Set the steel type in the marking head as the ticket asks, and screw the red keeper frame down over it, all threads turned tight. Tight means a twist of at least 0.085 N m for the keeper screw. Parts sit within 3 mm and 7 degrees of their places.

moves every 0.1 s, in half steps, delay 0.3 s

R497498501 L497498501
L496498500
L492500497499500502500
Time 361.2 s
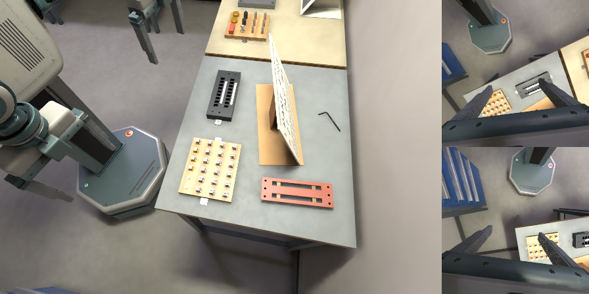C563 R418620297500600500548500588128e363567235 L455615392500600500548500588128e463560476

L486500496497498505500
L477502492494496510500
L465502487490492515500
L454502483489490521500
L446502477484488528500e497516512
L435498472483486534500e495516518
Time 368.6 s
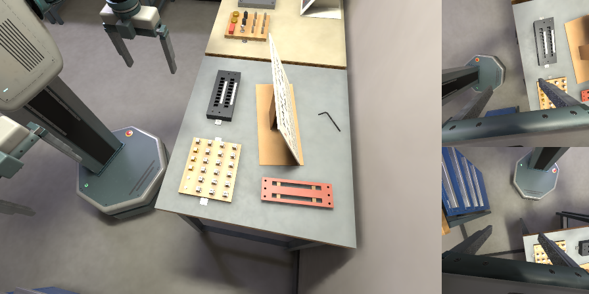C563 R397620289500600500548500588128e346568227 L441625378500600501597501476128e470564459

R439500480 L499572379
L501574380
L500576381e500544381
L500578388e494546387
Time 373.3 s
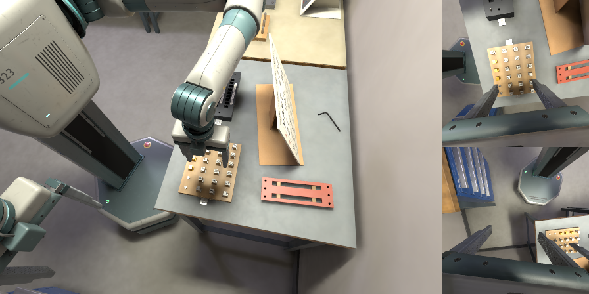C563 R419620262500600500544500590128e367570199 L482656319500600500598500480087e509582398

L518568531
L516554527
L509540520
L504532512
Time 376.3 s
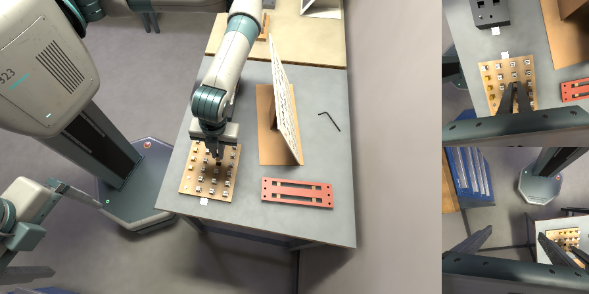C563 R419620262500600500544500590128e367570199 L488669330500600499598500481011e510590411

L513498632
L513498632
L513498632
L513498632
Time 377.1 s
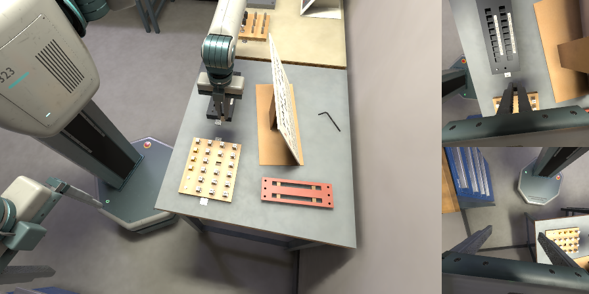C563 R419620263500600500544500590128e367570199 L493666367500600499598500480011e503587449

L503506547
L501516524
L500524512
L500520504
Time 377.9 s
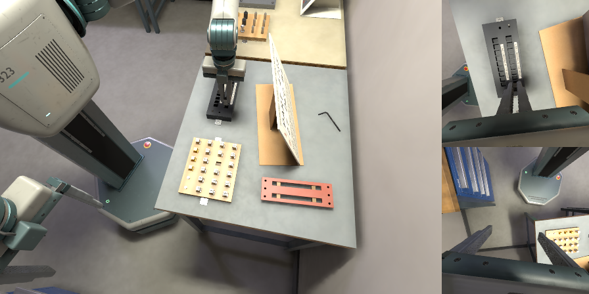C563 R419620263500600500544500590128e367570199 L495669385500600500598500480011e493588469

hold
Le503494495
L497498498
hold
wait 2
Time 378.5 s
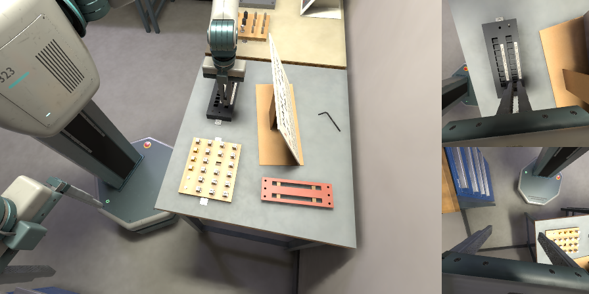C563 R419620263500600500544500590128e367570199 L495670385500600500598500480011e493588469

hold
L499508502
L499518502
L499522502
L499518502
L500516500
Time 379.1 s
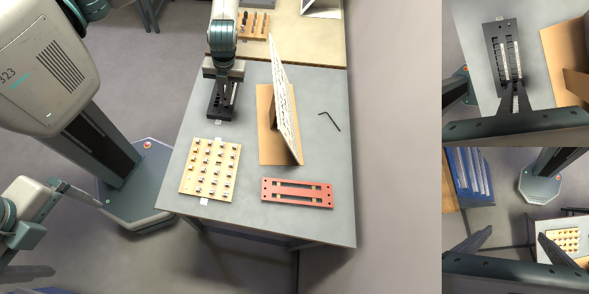C563 R419620263500600500544500590128e367570199 L495670384500600500598500480011e493588468

L498518499
L497520501
L497518501
L498512499
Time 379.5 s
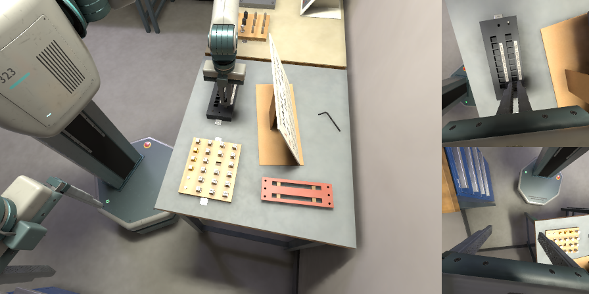C563 R419620263500600500544500590128e367570199 L495673384500600500598500480011e493589468

hold
hold
L497500501
hold
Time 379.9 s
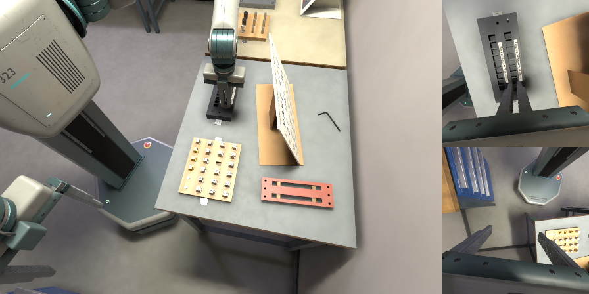C563 R419620263500600500544500590128e367570199 L495676384500600500598500480011e493591468

hold
L497500501500500500511
hold
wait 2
L500488500
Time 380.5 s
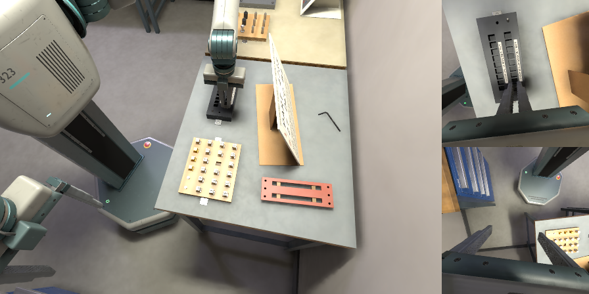C563 R419620263500600500544500590128e367570199 L495677384500600500598500480011e493591468

L499472502
L500458493
L501452479
L506460454
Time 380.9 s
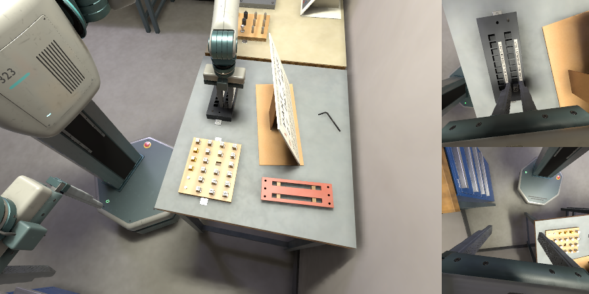C563 R419620263500600500544500590128e367570199 L495676384500600500598500480022e494591467

L512476422e546486418
L517490392
L520500375
L519504370
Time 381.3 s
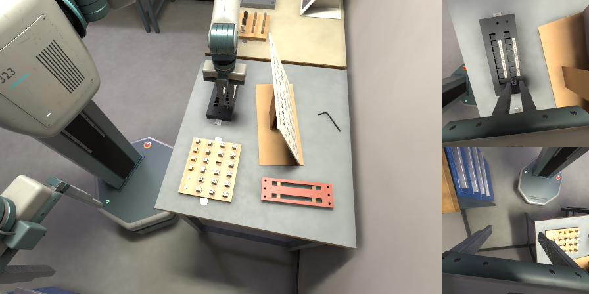C563 R419620263500600500544500590128e367570199 L496670381500600500598500480022e495589466

L519504370
L518504376
L516504389
L513508413
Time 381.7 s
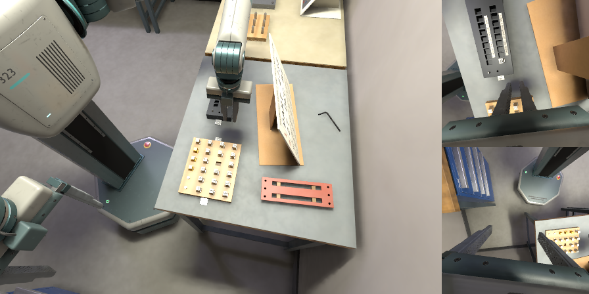C563 R420620263500600500544500590128e367570199 L499670362499600500598501480022e503588448

L508512439
L504518464
L502522482
L502520494
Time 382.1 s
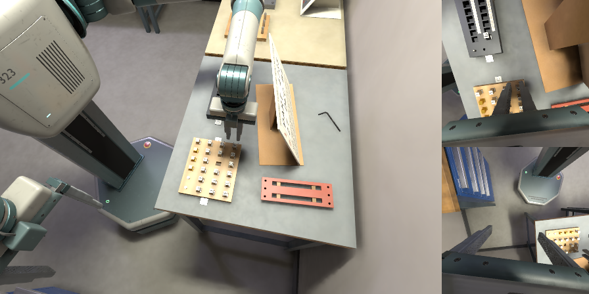C563 R419620263500600500544500590128e367570199 L501671345499600500598501480022e508590430

L500514500
hold
hold
hold
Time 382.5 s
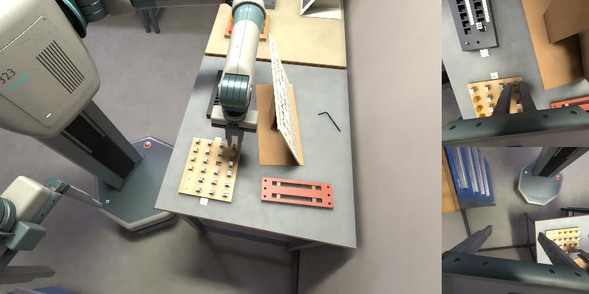C563 R419620263500600500544500590128e367570199 L502675341500600500598500480022e509592425

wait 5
L500512504
L500526504e499510497
L500530504
L499524502
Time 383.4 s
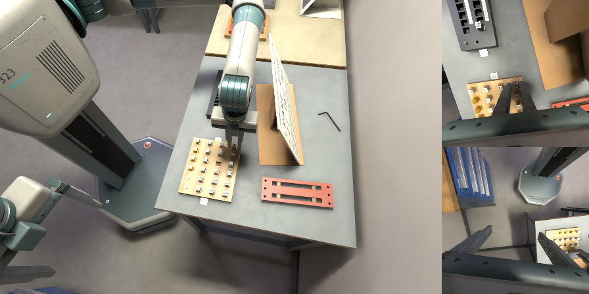C563 R419620263500600500544500590128e367570199 L502675341500600500598500480022e509593425

hold
hold
hold
L499498502500500500486
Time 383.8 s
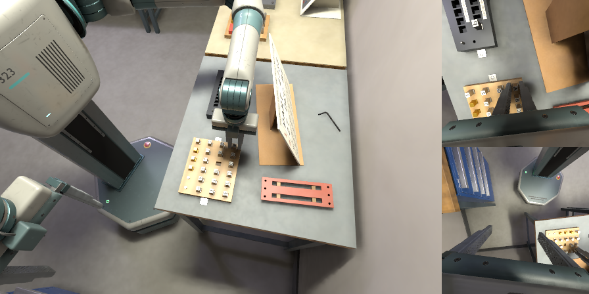C563 R419620263500600500544500590128e367570199 L502679342500600500598500480022e509594425

hold
hold
hold
L499496502
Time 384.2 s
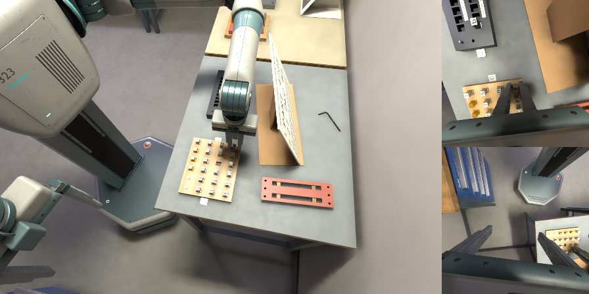C563 R419620263500600500544500590128e367570199 L502680342500600500598500480020e509594425

L499482502500500500496
L498466503
L497444505498500499504
L497432512
L495432535
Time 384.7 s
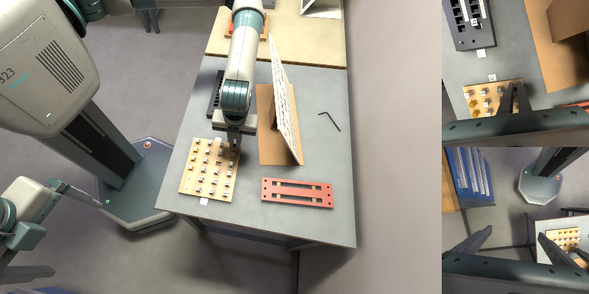C563 R419620263500600500544500590128e367570199 L502679342500600500598500480011e509594425

L491442563
L487462591
L483478612502500501500e474484604
L481492626e466488613
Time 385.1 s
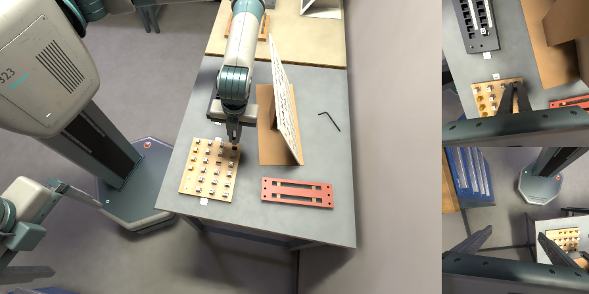C563 R419620263500600500544500590128e367570199 L502669344500600499598500480011e509590428

L479496629
L481498630
L479498629
L481500619
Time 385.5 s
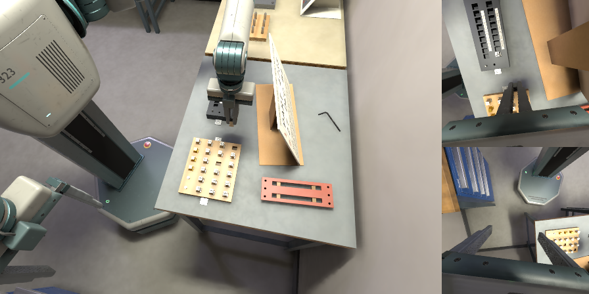C563 R419620263500600500544500590128e367570199 L500666361500600499598500480011e505586443

L482500602
L488502575
L490506548
L494520525
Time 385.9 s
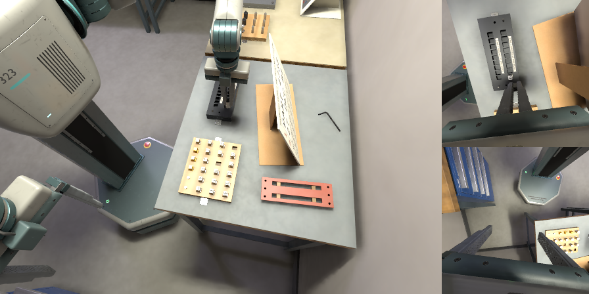C563 R419620263500600500544500590128e367570199 L497666381500600499598500480011e496586463

L496530510
L498534503
L499528502
hold
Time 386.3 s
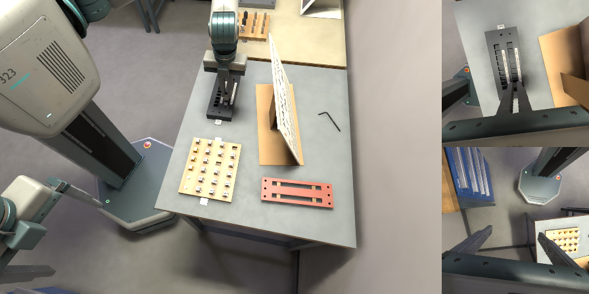C563 R419620263500600500544500590128e367570199 L496668388500600500598500480011e491587472

hold
hold
hold
hold
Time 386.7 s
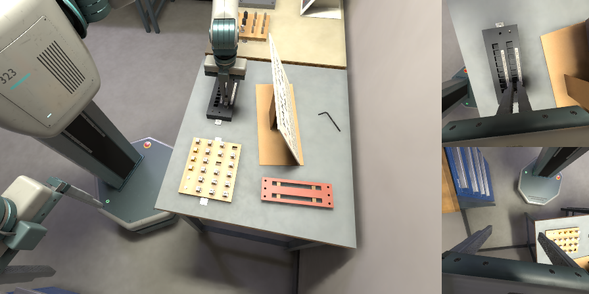C563 R419620263500600500544500590128e367570199 L496672389500600500598500480011e491589472

hold
L497504501
L497508501
L498514499
L500516500
L499518502e503502495
L497518501
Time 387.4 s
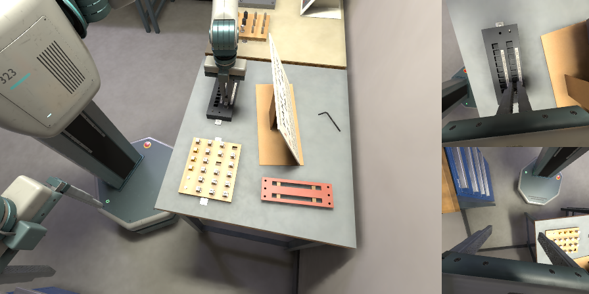C563 R419620263500600500544500590128e367570199 L496673389500600500598500480011e491590472

L497514501
hold
hold
hold
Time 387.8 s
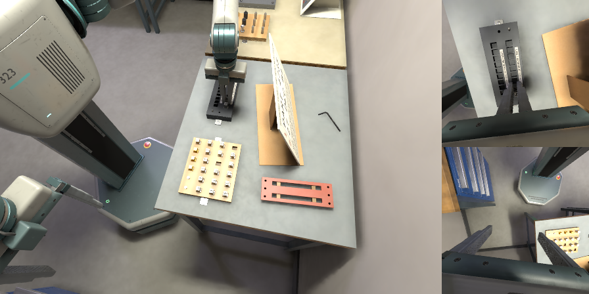C563 R419620263500600500544500590128e367570199 L496676389500600500598500480011e491590472

hold
hold
L499498502500500500511
hold
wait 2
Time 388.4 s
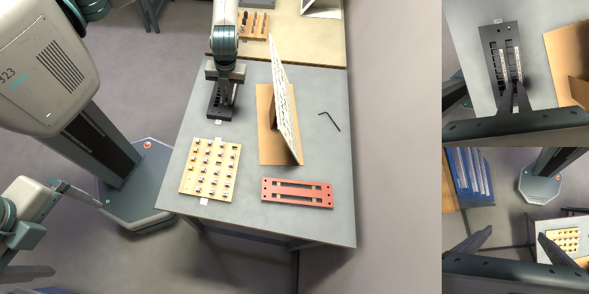C563 R419620263500600500544500590128e367570199 L496677389500600500598500480011e491591472

L498490499
L498472499
L497458493
L496452481
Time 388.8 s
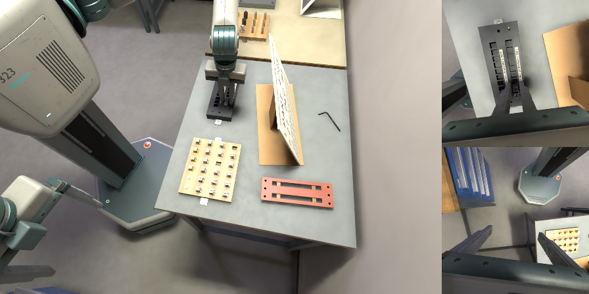C563 R419620263500600500544500590128e367570199 L496677389500600500598500480022e491591472

L491460451
L487476413
L484490380e568502379
L480498361e572504358
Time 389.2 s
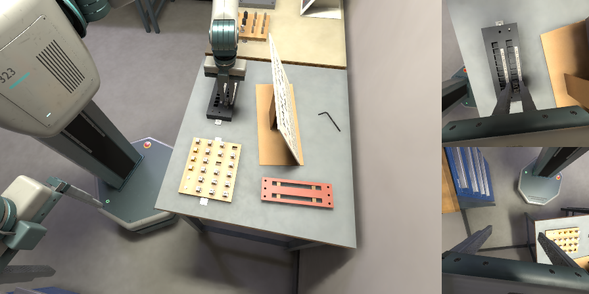C563 R419620263500600500544500590128e367570199 L496671387500600500598500480022e491589471

L478500356e565504350
L477502355e556508346
L478500353e546508347
L478502353e536510340
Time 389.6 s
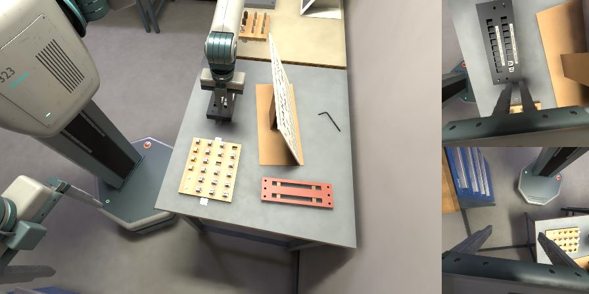C563 R420620263500600500544500590128e367570199 L493670369500600500598500480022e500588456

L478502353e526510341
L478504353e517508347
L479502363e508508358
L481502381
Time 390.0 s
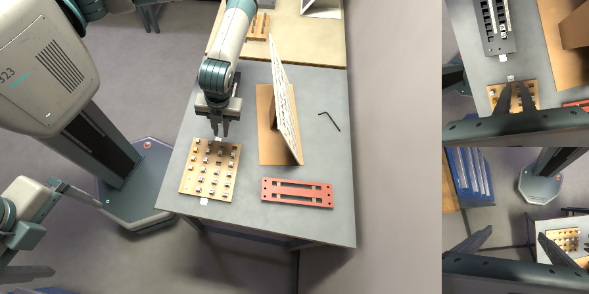C563 R419620263500600500544500590128e367570199 L490670346500600501598500480022e508589431

L484506409
L489510439
L494516465
L496522483
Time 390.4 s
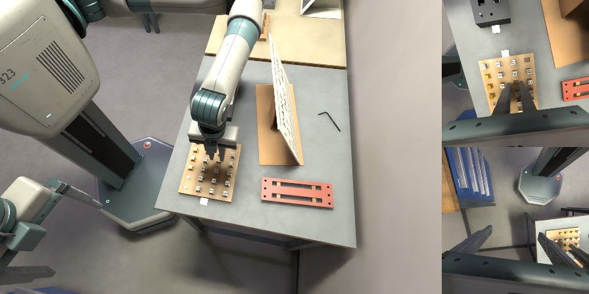C563 R419620262500600500544500590128e367570199 L487671325500600501598501480022e510590408

L499520494
L500514500
hold
hold
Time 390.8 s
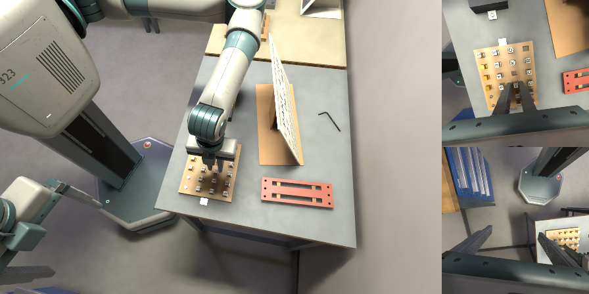C563 R419620263500600500544500590128e367570199 L486674319500600500598500480022e509592400

hold
hold
L499514502
L499526502
L499530502
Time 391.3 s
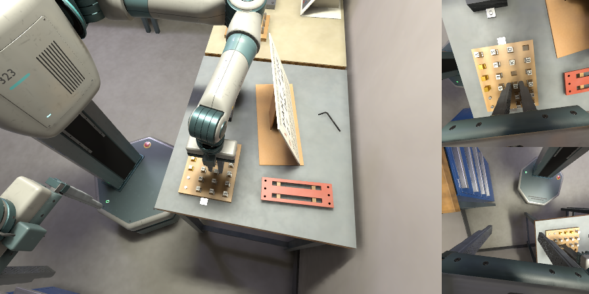C563 R419620263500600500544500590128e367570199 L486675319500600500598500480022e509594400

L499524502
hold
hold
hold
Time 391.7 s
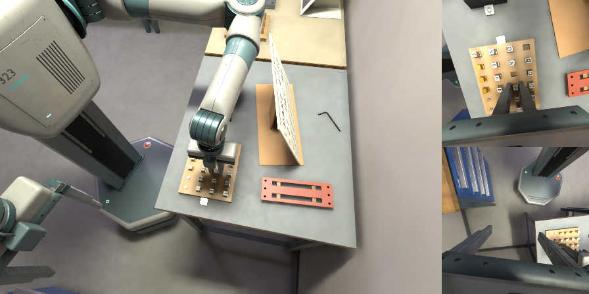C563 R419620263500600500544500590128e367570199 L486679319500600500598500480022e509596399

L499498502500500500486
hold
hold
hold
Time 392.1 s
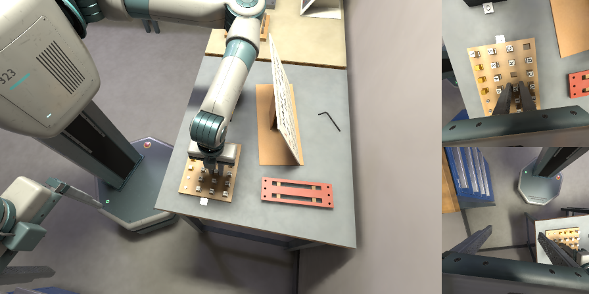C563 R419620263500600500544500590128e367570199 L486680319500600500598500480021e509597399

L498496503498500499496
L498484503
L500466504498500499504
L500444507500500500500
L501430513
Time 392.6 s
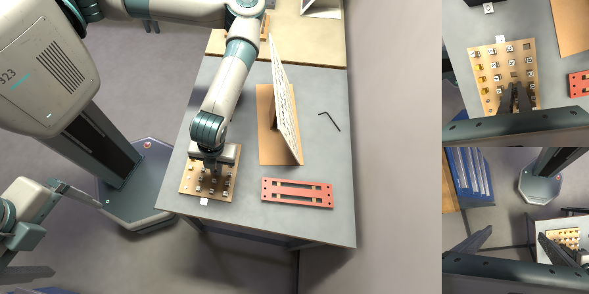C563 R419620263500600500544500590128e367570199 L486680319500600500598500480011e509597399

L503432535
L508442562
L511462597e502474596
L514480623e499480620
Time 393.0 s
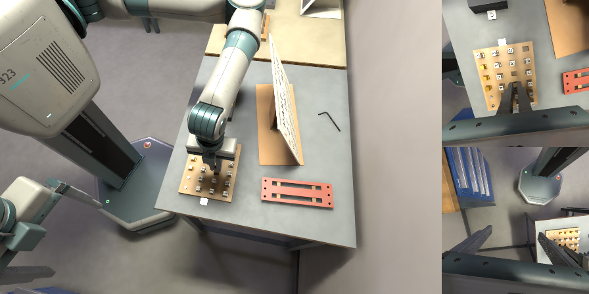C563 R419620263500600500544500590128e367570199 L486672320500600500598500480011e509593401

L517490641
L518498647
L517498648
L517498648
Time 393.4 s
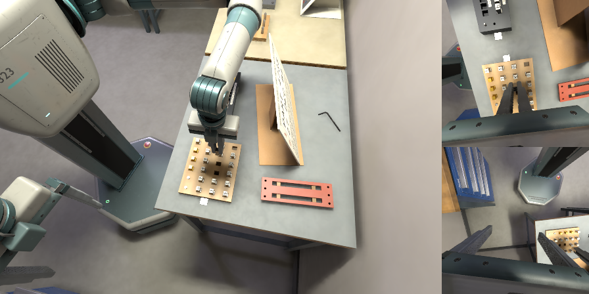C563 R419620263500600500544500590128e367569199 L489666334500600499598500480011e510588413

L517500648e455494649
L517500648e445494650
L517498648e435494646
L516498646e427492643
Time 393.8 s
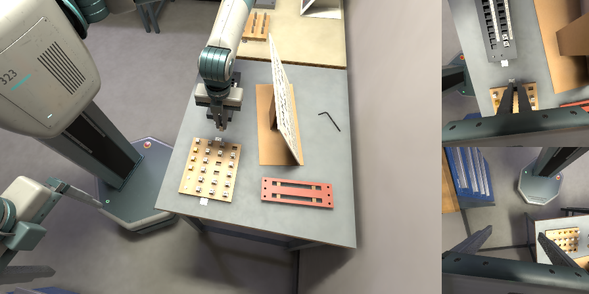C563 R419620263500600500544500590128e367570199 L492666357500600499598500480011e507588438

L516498631
L513500610
L508502576
L505506548
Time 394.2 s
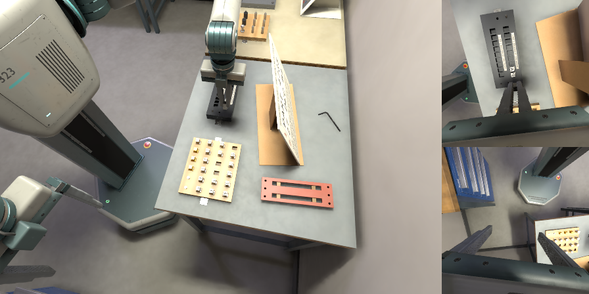C563 R419620263500600500544500590128e367570199 L495666380500600499598500480011e497587462

L501518524
L500530512
L500534504
L499528502
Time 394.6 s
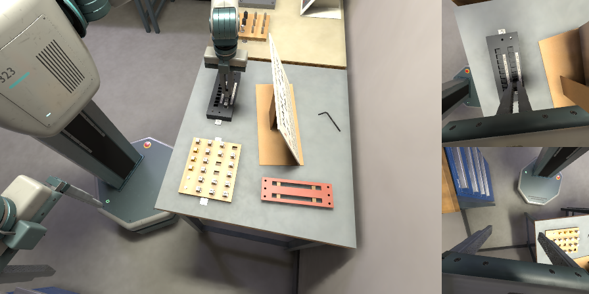C563 R419620263500600500544500590128e367570199 L497667392500600499598500480011e488586475

L497518501
hold
hold
hold
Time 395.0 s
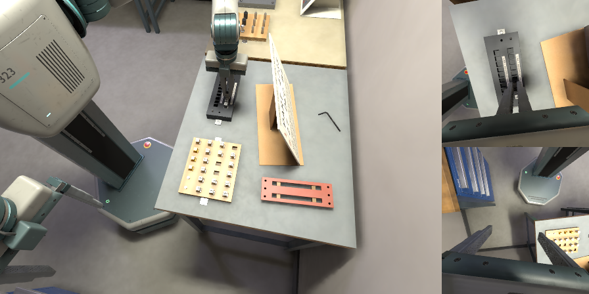C563 R420620263500600500544500590128e367570199 L497672393500600500598500480011e488588476

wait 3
L498498499
hold
hold
L498502499
L498506499
L498512499
L498516499
